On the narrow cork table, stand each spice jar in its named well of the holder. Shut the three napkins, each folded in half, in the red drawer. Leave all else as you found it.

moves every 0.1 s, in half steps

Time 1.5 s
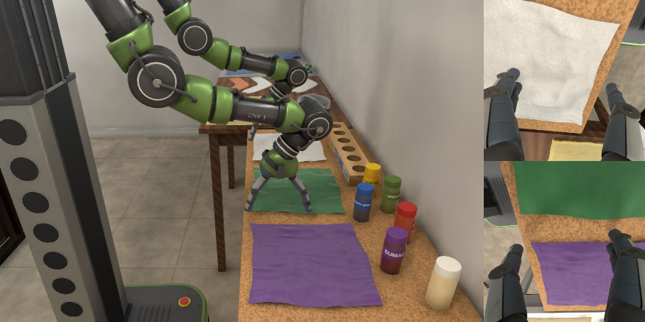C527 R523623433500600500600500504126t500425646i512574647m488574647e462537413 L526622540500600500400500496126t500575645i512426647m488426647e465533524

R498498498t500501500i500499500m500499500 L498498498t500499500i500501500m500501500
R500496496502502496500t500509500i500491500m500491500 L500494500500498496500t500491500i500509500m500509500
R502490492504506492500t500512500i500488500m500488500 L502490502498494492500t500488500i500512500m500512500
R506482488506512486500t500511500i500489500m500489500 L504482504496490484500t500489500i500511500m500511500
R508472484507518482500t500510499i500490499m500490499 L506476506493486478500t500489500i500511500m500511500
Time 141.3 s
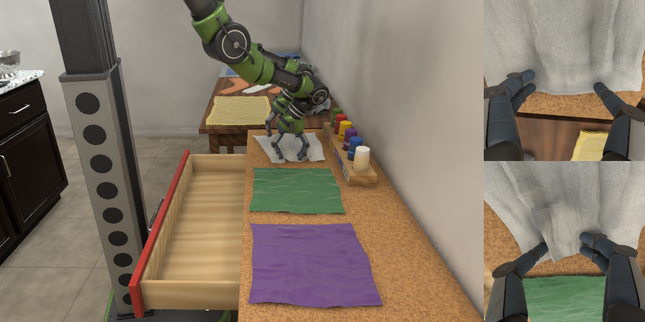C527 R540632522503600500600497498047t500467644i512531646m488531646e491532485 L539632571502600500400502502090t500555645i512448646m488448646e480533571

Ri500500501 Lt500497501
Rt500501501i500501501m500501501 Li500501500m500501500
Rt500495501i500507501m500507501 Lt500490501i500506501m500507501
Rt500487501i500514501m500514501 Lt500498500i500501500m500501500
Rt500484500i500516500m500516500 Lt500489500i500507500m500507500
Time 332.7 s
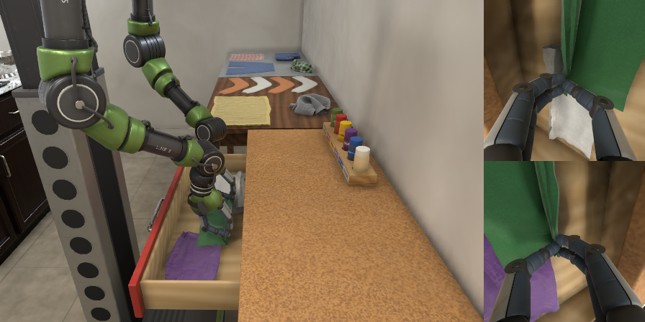C527 R489655448548588499588452498000t500484644i512497645m488498645e424545407 L488657497548588499412548502000t500505644i512492646m488493646e423544537

R500512500499500494500 L502512500
R500508500
L500504500500500498500
hold
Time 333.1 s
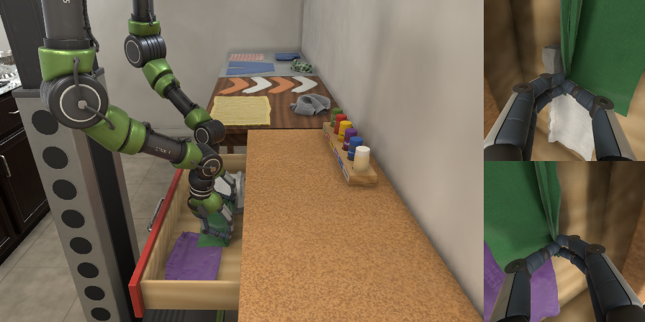C527 R490657448550587499587450498000t500484644i512497645m488498645e424545408 L488658497550587498413550502000t500505644i512492646m488493646e424544537

hold
hold
R498498500i500497498m500496498 L500496500t500493497
R494496501t500503500i500504500m500503500 L500494500t500499498i500500499m500502498
R492494501t500498501i500515501m500515501 L500490500t500509501i500493501m500493500
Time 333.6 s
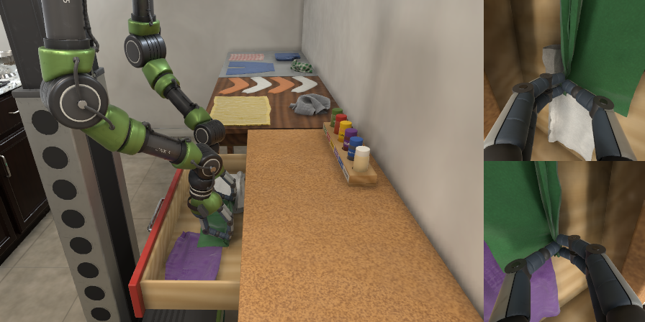C527 R490657448550586499586450498000t500485644i512497645m488498645e424545407 L488658497550587498413550502000t500505644i512492646m488493646e424544537

R490494499t500495501i500521501m500521501 L500490500t500516501i500488501m500488500
Rt500494501i500520501m500519501 L500490500t500516502m500487501
R492496501i500513501m500512501 L500490500t500510501
R494496501t500498501 L500492500m500496500
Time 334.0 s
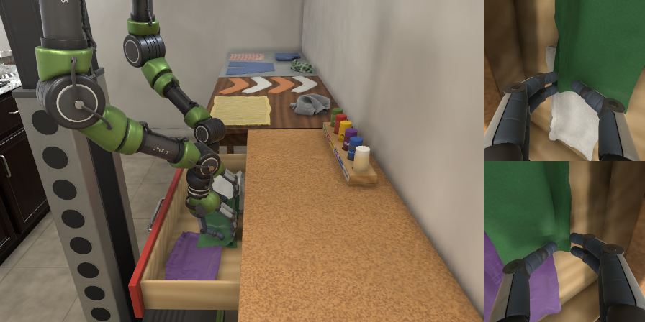C527 R488656447550587499586450498021t500480645i512518646m488518646e423545406 L488656497550587499413550502022t500520646i512481647m488481647e423544538

R494496501 L500492500
R496496500
hold
hold
